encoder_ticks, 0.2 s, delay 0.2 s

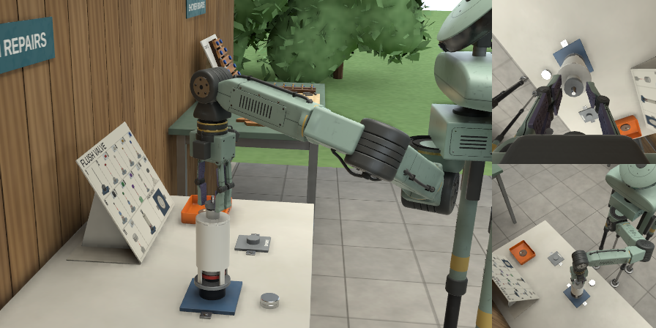R joints -67 115 78 91 -116 -101 -91, 703 144 236, 0 0 -100, 89 -47 0, 43. Torso joints 603. Base. Camera 496 1372 691, 11 -95 -29, -99 -12 2
1281,3356,2932,3085,730,900,1011,43,603,0,0,2048

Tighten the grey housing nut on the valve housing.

1277,3366,2940,3086,720,911,516,21,603,0,0,2048
